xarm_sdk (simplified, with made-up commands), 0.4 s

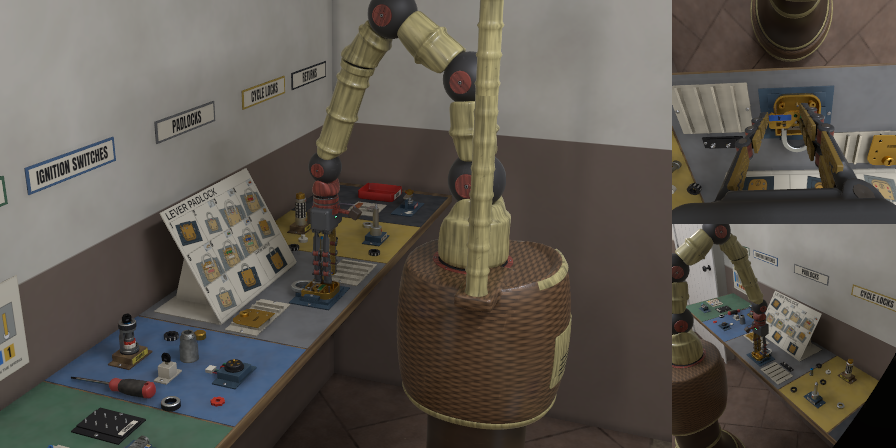R 423 -44 64, -1 -1 -100, -4 100 -1, 51. Base. Camera -412 1736 892, 39 -86 -34, -91 -41 0
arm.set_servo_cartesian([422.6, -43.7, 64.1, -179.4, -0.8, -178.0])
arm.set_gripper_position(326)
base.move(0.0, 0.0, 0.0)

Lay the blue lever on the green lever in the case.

arm.set_servo_cartesian([427.7, -11.4, 56.1, -180.1, -0.7, -178.0])
arm.set_gripper_position(290)
